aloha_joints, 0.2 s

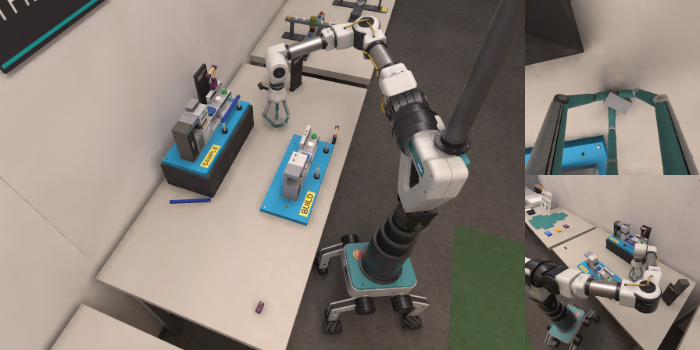R joints -17 97 12 97 -86 79 -16, 441 -507 18, 0 0 -100, -91 -41 0, 25, tips 0 -17 198, 19 9 199, -17 8 199. Torso joints 278. Base. Camera 523 585 1084, 0 -60 -80, -100 5 -3
[-0.290, 1.686, 0.203, 1.688, -1.494, 1.371, -0.279, 0.14, 0.000, -0.017, 0.198, 0.019, 0.009, 0.199, -0.017, 0.008, 0.199, 0.278, 0.000, 0.000, 0.000]

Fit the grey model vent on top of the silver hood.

[-0.261, 1.679, 0.204, 1.695, -1.498, 1.402, -0.275, 0.06, 0.000, -0.004, 0.194, -0.004, -0.002, 0.190, 0.006, -0.002, 0.191, 0.278, 0.000, 0.000, 0.000]
